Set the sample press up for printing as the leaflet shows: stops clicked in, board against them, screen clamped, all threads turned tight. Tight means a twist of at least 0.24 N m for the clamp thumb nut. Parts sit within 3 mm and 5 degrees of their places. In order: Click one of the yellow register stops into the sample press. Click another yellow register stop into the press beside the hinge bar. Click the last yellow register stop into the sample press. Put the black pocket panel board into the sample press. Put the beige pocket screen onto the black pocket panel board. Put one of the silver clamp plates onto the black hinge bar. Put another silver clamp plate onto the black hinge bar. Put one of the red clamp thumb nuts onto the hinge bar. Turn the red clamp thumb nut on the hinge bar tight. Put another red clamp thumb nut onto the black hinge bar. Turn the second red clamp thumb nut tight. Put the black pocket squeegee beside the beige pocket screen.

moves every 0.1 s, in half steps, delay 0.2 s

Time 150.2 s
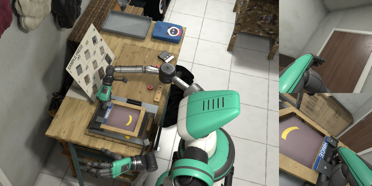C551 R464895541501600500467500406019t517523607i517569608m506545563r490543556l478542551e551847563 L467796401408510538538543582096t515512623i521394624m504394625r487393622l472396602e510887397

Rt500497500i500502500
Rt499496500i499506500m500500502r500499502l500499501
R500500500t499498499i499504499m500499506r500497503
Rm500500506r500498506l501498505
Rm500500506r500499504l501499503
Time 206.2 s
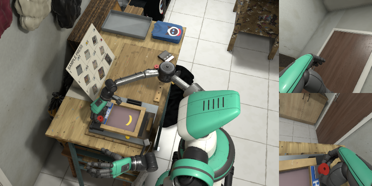C551 R457888511506600496416503447026t514526624i523566625m505567625r490541559l479540554e549842561 L467796401408510538538543582096t515512623i521394624m504394625r487393622l472396602e510887397

R502498500506596498500e484458477
R502498500506596498500t508533487m500481492r499501498l500501498
R502498502508596495500
R502498502508598495500t512533487m500480492r499501499e451476436
R504496502506584496500
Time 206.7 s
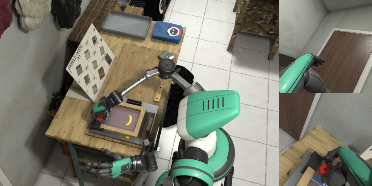C551 R457889511505600495405506530025t508526623i524565625m506569625r490542556l478541552e548832559 L467796401408510538538543582096t515512623i521394624m504394625r487393622l472396602e510887397

R506496502504548496500t517533487i497485495r500501500
hold
R506494500502504498500t520533487
Rt521532487i496484495m498481492
R504494498502508498500
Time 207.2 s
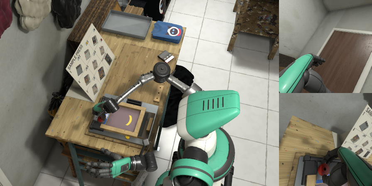C551 R457889511505600495428507569023t505528623i526564625m507567625r490543556l478542551e540829549 L467796402408510538538543582096t515512623i521394624m504394625r487393622l472396602e510887397

R504494498502518498500t522533487i495483494
R502494498502526496500
R502494498502530496500t523533486
R502494496502528498500
hold
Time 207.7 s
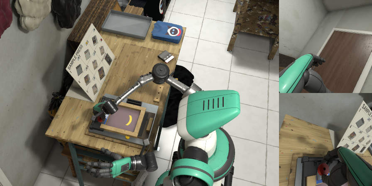C551 R457889511505600496437506577023t506527623i525565625m506566625r490543556l478542551e539829546 L467796402408510538538543582096t515512623i521394624m504394625r487393622l472396602e510887397

R502494496500508498500
hold
hold
R502494496500512498500
R502494496502520498500i496481493
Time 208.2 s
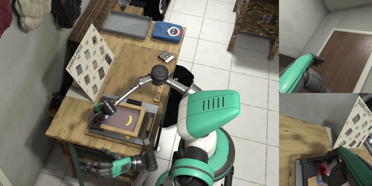C551 R457889511505600496444506582023t506527623i525565625m506566625r490543556l478542551e537830544 L467796402408510538538543582096t515512623i521394624m504394625r487393622l472396602e510887397

R502494496502522498500
R502494496502520498500
R502494496500516498500
hold
hold
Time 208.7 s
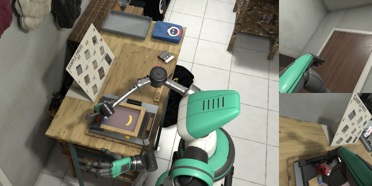C551 R457889511505600497454505589023t506528623i525565625m506566625r490543556l478542551e535830541 L467796402408510538538543582096t515512623i521394624m504394625r487393622l472396602e510887397

Rt515526492i496485495m499486494
Rt507509499i498495499m500495499
Rt500499500i500501500m500501500
Rt501499500i500502500
Rt502498500i500502500m500501500
Rt501498500i500501500m500501499
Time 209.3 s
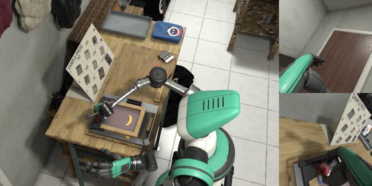C551 R457889511505600496456506590026t504526623i526566625m506568626r490543556l478542551e535830540 L467796402408510538538543582096t515512623i521394624m504394625r487393622l472396602e511887397

Rt503493500i500504500m500504499r500499501l500499501
Rt505490501i500511500m500510499r500497503
Rt507492501i498511500r500498506l501498505
Rt506496501i498505500m500504500r500499504l501499504
Rm501499500r500500503
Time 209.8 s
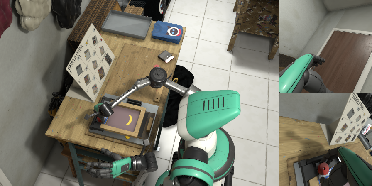C551 R457888511506600496457506590039t508520623i526573625m506574625r490541557l478541552e535830540 L467796401408510538538543582096t515512623i521394624m504394625r487393622l472396602e511887397

Rt502500500r500500502l501499503
Rr500500502
Rr500500502
Rr500500502l500500502
Rr500500502
Rr500500502
Rt501500500
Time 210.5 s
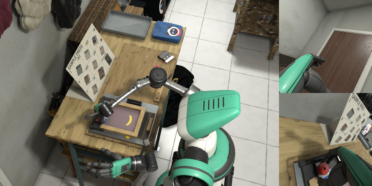C551 R457888511506600496457506590047t514516624i524578625m507577625r490540565l479539559e535830540 L467796401408510538538543582096t515512623i521394624m504394625r487393622l472396602e511887397

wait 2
R500476500
R504454504500498502500e506476504
R520452526503490508500e531466540
R540468553505480514500
R556484572505474518500
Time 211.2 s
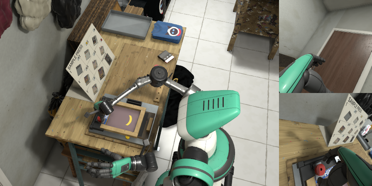C551 R457884511505600496457506590047t515516624i524578625m507577625r490540566l479539559e535828540 L467796401408510538538543582096t515512623i521394624m504394625r487393622l472396602e510887397

R562494577507470517500
R564498579509468517500
R564500579509468515500e611514585
R565500581511468511500e620518575
R567498583513468509500
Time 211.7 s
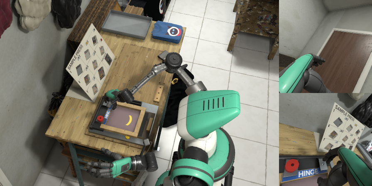C551 R472879531488599503435490575047t515516624i524578625m507577625r490540566l479539559e556826564 L467796402408510538538543582096t515512623i521394624m504394625r487393622l472396602e510887397

R567500585514470505500
R565500585514470503500
R563502585514468499500
R563502585514468497500
R563500585514470495500
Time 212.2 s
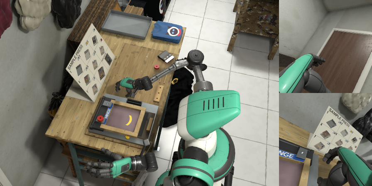C551 R489879554480597510417477551047t515516624i524578625m507577625r490540566l479539559e590835580 L467796402408510538538543582096t515512623i521394624m504394625r487393622l472396602e510887397

R563502587513470493500
R563504587513470491500
R563504587513470491500e578548474
R563504587511468491500e562544473
R561504587509468489500e544530478
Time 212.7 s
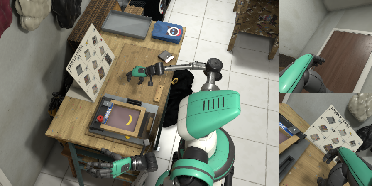C551 R506880577481597517405477523047t515516624i524578625m507577625r490540566l479539559e619849578 L467796401408510538538543582096t515512623i521394624m504394625r487393622l472396602e510887397

R563506587505468486500e527514486
R563510589503468484500e515512491
R559504590499468484500e498502500
R561506589495470482500e487494507
R561508587493470483500
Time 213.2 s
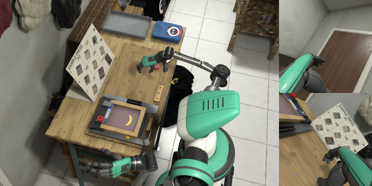C551 R523881601486598516401487493047t515516624i524578625m507577625r490540566l479539559e631856573 L467796401408510538538543582096t515512623i521394624m504394625r487393622l472396602e510887397

R559508586489468483500
R557512582487468483500
R552518576487472485500
R536530553491482491500
R518538529496492494500
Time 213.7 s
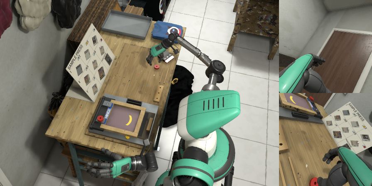C551 R538883621496600505405498468047t515516624i524578625m507577625r490540566l479539559e623852577 L467796401408510538538543582096t515512623i521394624m504394625r487393622l472396602e510887397

R509528509
hold
hold
hold
R496520502500498500500
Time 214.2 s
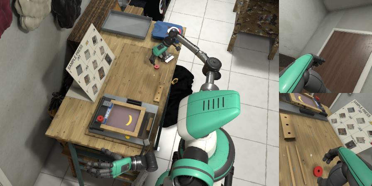C551 R543890628500600500408500460047t515516624i524578625m507577625r490540566l479539559e618848579 L467796401408510538538543582096t515512623i521394624m504394625r487393622l472396602e510887397

R494540502
R496542500
R498532500
R500524500
R500522500t500502500i500497500m500498500
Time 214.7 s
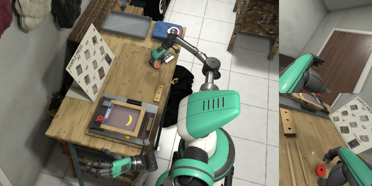C551 R542897628500600500409500459047t515516624i524578625m507577625r490540566l479539559e617848579 L467796402408510538538543582096t515512623i521394624m504394625r487393622l472396602e510887397

R500516498t500505500i500495500m500495500
Ri500495500
R500502500t500504500i500495500m500495500
Rt500503500i500495500m500495500
Rt500503500i500495500m500495500
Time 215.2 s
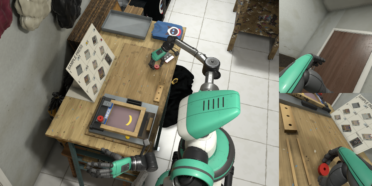C551 R542901628500600500409500459038t515520624i524573625m507573625r490540566l479539559e617848579 L467796402408510538538543582096t515512623i521394624m504394625r487393622l472396602e510887397

Rt500504500i500495500m500495500
Rt500504500i500494500m500495500
Rt500499500i500497500m500501500
Rt500510498i499495498m499496498r500500499l500500499
Rt502522494i498491497m499491496r500500497l500500498
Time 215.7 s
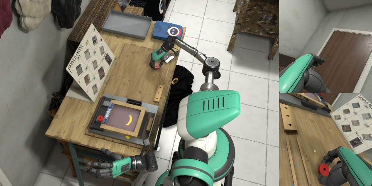C551 R542901628500600500409500459029t515522625i524566626m507567626r490540566l479539559e616848579 L467796401408510538538543582096t515512623i521394624m504394625r487393622l472396602e510887397

Rt502522494l501500497
Rt502519495r500500497
R500496500t502519495i499490497m500490497r500500497l501501497
R500482500r500500497
R498466496r500500497l500500498
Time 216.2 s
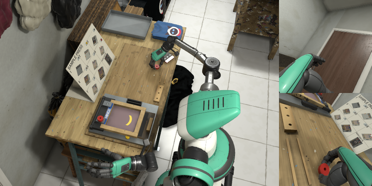C551 R542901628500600500409500459027t515525624i524566625m506567625r490540563l479539556e616848579 L467796402408510538538543582096t515512623i521394624m504394625r487393622l472396602e510887397

R484458479508494503500r500500497l500500498
R469458458515488509500
R455464441521484512500e527520490
R446472430525480514500r500501498l500501499e525522490
R438474423525476516500e514514495
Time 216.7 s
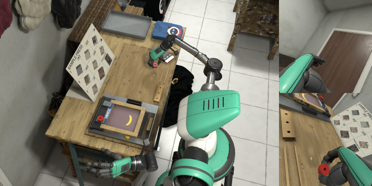C551 R537893623496600508411500454026t515525624i524565625m506567625r490540558l479540553e619849578 L467796402408510538538543582096t515512623i521394624m504394625r487393622l472396602e510887397

R435474419521476516500t502521494m499490496l500501499
R433474419517476515500t502522494i498489497m499489496r499501499l500501499
R433474419513476513500t502525492i498488496m500488495
R433474419509476507500t503526492i498487496m500487495r500502499l500501499
R431476419504474506500t503528491
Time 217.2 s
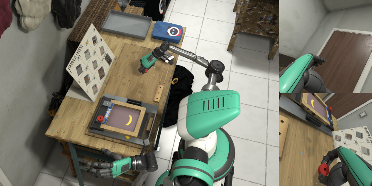C551 R522886605481595524421500438026t515525624i524565625m506567625r490541557l478541552e622852577 L467796401408510538538543582096t515512623i521394624m504394625r487393622l472396602e510887397

R431476419500474504500
R432476421500476502500
R432476421500476500500
R430478421498476498500
R430480421496476496500e418454499
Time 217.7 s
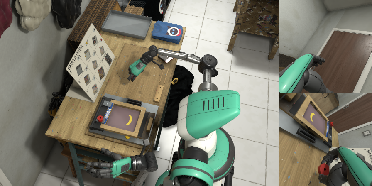C551 R501879581471593523439500421026t515525624i524565625m506567625r490543556l478542551e611844580 L467796402408510538538543582096t515512623i521394624m504394625r487393622l472396602e510887397

R430480421495476492500e409450491 Le500500502
R428478422495476488500e396450482
R428484424493476483500e383460471
R426480426490476479500
R430484427492478473500
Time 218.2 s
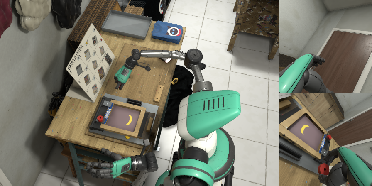C551 R484875562473595514456501410026t515525624i524565625m506567625r490543556l478542551e587832579 L468796401408510538538543582096t515512623i521394624m504394625r487393622l472396602e510887398

R434488431492480471500
R441494435492480473500
R458516453494486480500
R476532474497494490500
R491526493
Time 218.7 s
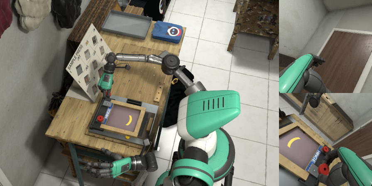C551 R467871542496600501477500403026t515525624i524565625m506567625r490543556l478542551e553828562 L467796401408510538538543582096t515512623i521394624m504394625r487393622l472396602e510887398

R500508500500500500500
hold
hold
R504522502500500502500
R508544505
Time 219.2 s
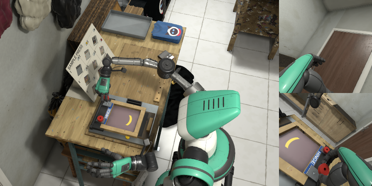C551 R464876539500600500480500402026t515525624i524565625m506567625r490543556l478542551e547831558 L468796402408510538538543582096t515512623i521394624m504394625r487393622l472396602e510887398

R509546507
R506530504
R504518500
R500512500
R500510500
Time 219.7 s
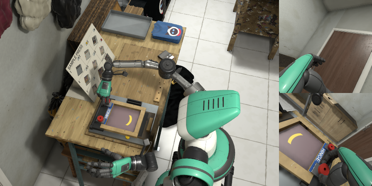C551 R465885540500600500479500402026t515525624i524565625m506567625r490543556l478542551e549834561 L467796402408510538538543582096t515512623i521394624m504394625r487393622l472396602e510887398

R500512500
hold
hold
hold
R500502500500510500500
R500502500500528500500
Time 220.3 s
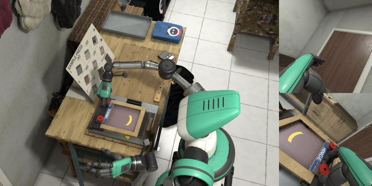C551 R465887540499600500479500402026t515525624i524565625m506567625r490543556l478542551e549835561 L467796401408510538538543582096t515512623i521394624m504394625r487393622l472396602e510887398

R502502502500562502500
R502502502500590502500e574466548
R502502502498598502500
R504500502498594502500
R504500502498588502500e541450507
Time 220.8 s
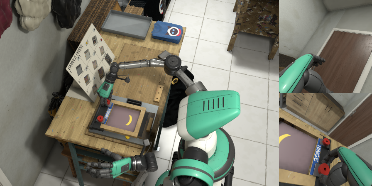C551 R465887540499600501442500418025t515525624i524565625m506567625r490543556l478542551e559832568 L467796401408510538538543582096t515512623i521394624m504394625r487393622l472396602e510887397

R504500502498580502500t505526491i497486495m499485494
R504500502498576502500
R506500500500576500500e499462484
R506500500500578500500e489490491
R504500498500580502500e479510494
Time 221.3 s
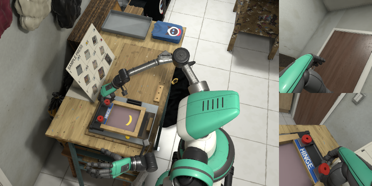C551 R465887539499600500402499482025t515527624i524566625m506568625r490543556l478542551e568819569 L467796401408510538538543582096t515512623i521394624m504394625r487393622l472396602e510887398

R504498500500558502500
hold
hold
hold
R500498498500512500500t502524492i497483495m500483494e492512501
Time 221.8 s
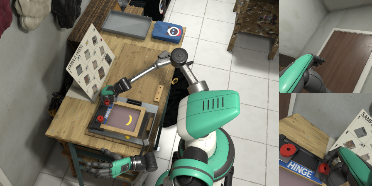C551 R465887540499600500406499535025t516527624i524567625m506568625r490543556l478542551e564818567 L467796401408510538538543582096t515512623i521394624m504394625r487393622l472396602e510887398

R496498498500528500500
R496498498500562500500
R496498500500592500500
R498498500500606502500
R498498500500610502500e426502430
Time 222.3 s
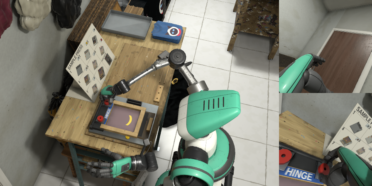C551 R465887540499600500417500555026t516526624i523566625m506567625r490543556l478542551e560819564 L468796402408510538538543582096t515512623i521394624m504394625r487393622l472396602e510887398

R498496502500610502500
R498496502500610502500e432518421
R498496502500610502500t503527491i499486495m500486494
R498496500500608502500
R500494500500596502500
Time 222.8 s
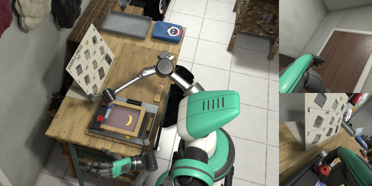C551 R464888540499600500501500600026t515525624i523565625m506567625r490543556l478542551e542821547 L467796402408510538538543582096t515512623i521394624m504394625r487393622l472396602e510887398

R500494500500584502500
R500494500498570500500e468542426
R500494500498542500500
R500494498500514502500
Rt506526491
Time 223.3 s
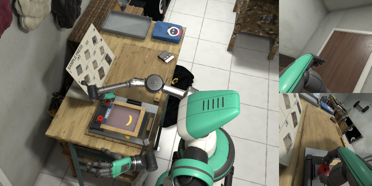C551 R464888540500600500574500567025t513526624i524565625m506568625r490543556l478542551e529833528 L467796402408510538538543582096t515512623i521394624m504394625r487393622l472396602e510887398

hold
R500494500500502500500t504519495i498490497m500489496
R500494500500510500500t501506499i499497499m500497499e494502478
R500492500500512500500t499499500i500501500m500501500e496500472
R500490498500492502500t500499500i500501500m500502500e502478504
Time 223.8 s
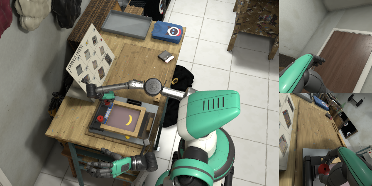C551 R464888540500600500579500562026t514526624i524565625m507568625r490543556l478542551e529834526 L467796402408510538538543582096t515512623i521394624m504394625r487393622l472396602e510887398

R500490500500466500500t500498500i500501500m500501500e517460539
R500494500500438500500t500498500i500501500m500501500e529448562
R500500498502416498500t500494500i500507500m500505500r500499502l500499501
R500496498502402500500t500493500i500508500r500499504l500498504
R502500498500392498500t501496500m500504499l501497504
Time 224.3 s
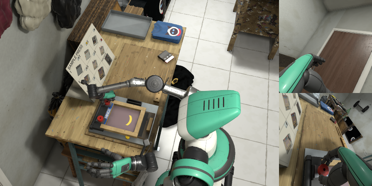C551 R464887540499600500565501576032t514522624i524568626m507571626r490543556l478542551e531828530 L467796401408510538538543582096t515512623i521394624m504394625r487393622l472396602e511887398

R502502496500388498500r500499506l501499505
R502502496500388498500e567486585
R504502496500386498500r500499505l500500503e574510592
R504502498500386498500r499500502
R504502498500388498500r499500502l500500502
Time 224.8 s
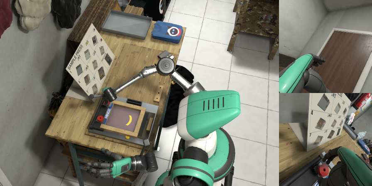C551 R464887540499600500473500596044t515517624i524576626m507576625r491541563l479539557e546817550 L467796401408510538538543582096t515512623i521394624m504394625r487393622l472396602e510887398

R502500498500388500500r500500501e571526563
R504502500500394500500
R502502502500406500500
R500502502498414498500
R500502504498416498500
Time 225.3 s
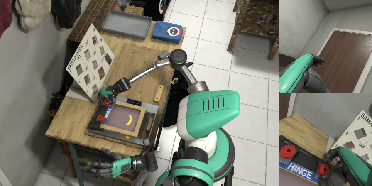C551 R465886539500600501404499526044t515517624i524576626m507576625r490541566l478539559e565823569 L467796401408510538538543582096t515512623i521394624m504394625r487393622l472396602e510887398

R500502502500416498500
R500504502500412498500e480562502
R500504502498406498500e463570491
R502506504498400496500t500504500i499495500m500496500
R502502500500392496500t500505500i499494500m500495500
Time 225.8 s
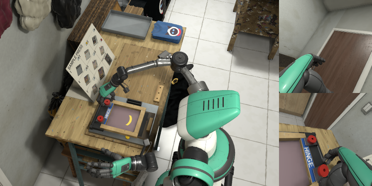C551 R465886539499600501414500449044t515517624i524576626m507576625r490541566l478539559e566834572 L467796401408510538538543582096t515512623i521394624m504394625r487393622l472396602e510887398

R500500498500400498500i500494500
R500502498500440498500t500504500i500494500m500495500
R502504498500480498500t500504500i500494500m500496500
Rt500499500i500494500m500495500
Ri500499500m500495500
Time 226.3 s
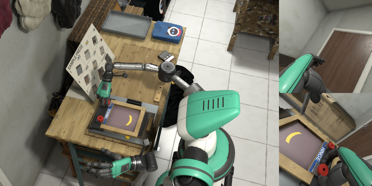C551 R465887540499600500479500402033t515522624i524568626m507571625r490541566l478539559e549843562 L467796401408510538538543582096t515512623i521394624m504394625r487393622l472396602e510887398

Rt501502500i500498499m499500500
Rt501514498i499493498m499496498r500500499l500500499
R500500502500514500500t502522495i498489497m499492497r500500497l501500497
R500500500500556502500m500491497
R500500500500592502500t502521494i498488496m500490496r500500497e577484558
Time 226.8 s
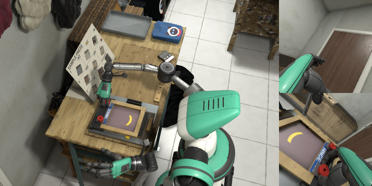C551 R465887540499600500480500402028t515522625i524565625m506567625r490541566l478539559e549843561 L467796401408510538538543582096t515512623i521394624m504394625r487393622l472396602e510887397

R500500500498602502500t502523493i498487496m500489496r500500497l500500498
R500500498498600502500t502526492i498485495m500488495l500500498
R500498498498596504500t503528491i498484495m499486495r500500497l500501498
R500498498498594504500r500500497l501501498e527466510
R500498498498592502500l500501498
